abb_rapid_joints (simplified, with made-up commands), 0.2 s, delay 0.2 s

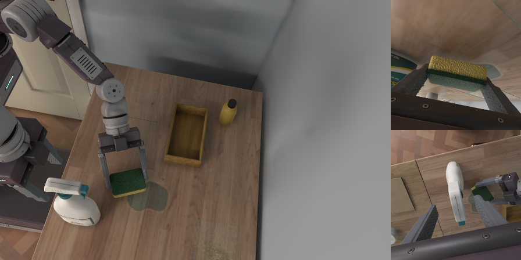R joints 11 17 63 2 89 -12, 460 -257 301, 17 0 -98, -2 100 0, 70. L joints -19 55 76 72 35 -103, 580 -143 47, 30 -68 -67, 91 41 0, 95. Torso joints 635. Camera 704 -459 960, 5 49 -87, 98 14 13
T_ROB_R: MoveAbsJ [11.0,17.2,63.5,2.0,89.5,-11.9], v10, fine, tool0;
T_ROB_R: g_MoveTo 70.0;
T_ROB_L: MoveAbsJ [-19.1,54.6,75.9,71.9,34.8,-103.5], v10, fine, tool0;
T_ROB_L: g_MoveTo 94.5;
Set_torso [635.2];

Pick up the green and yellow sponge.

T_ROB_L: MoveAbsJ [-23.2,60.3,67.0,70.0,23.6,-89.2], v200, fine, tool0;
T_ROB_L: g_MoveTo 82.9;
